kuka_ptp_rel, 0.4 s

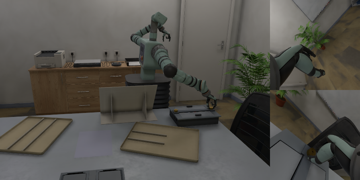R joints -8 79 -18 108 52 -41 55, 377 -468 92, 0 -1 -100, 100 -10 0, 14, tips 13 21 104, 13 58 105, 6 36 62. L joints -59 81 97 121 137 -100 46, 261 462 489, 0 0 -100, -100 0 0, 34, tips 12 -7 105, 12 -72 105, 5 -37 62. Torso joints 297. Base. Camera -380 -1950 742, 12 94 -31, 99 -12 0

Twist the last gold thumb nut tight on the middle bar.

R: PTP_REL {A1 -0.26, A2 -2.00, A3 1.41, A4 0.87, A5 -2.02, A6 -4.43, A7 5.12}
R: GRIP(0.0)
R: SET_thumb({thumb_x 2.7, thumb_y 22.5, thumb_z -11.8})
R: SET_index({index_x 4.3, index_y -21.2, index_z -12.7})
R: SET_middle({middle_x 0.1, middle_y 0.0, middle_z -4.9})
L: PTP_REL {A1 0.03, A2 -0.01, A3 -0.11, A4 -0.09, A5 -0.04, A6 0.04, A7 -0.12}
L: GRIP(34.1)
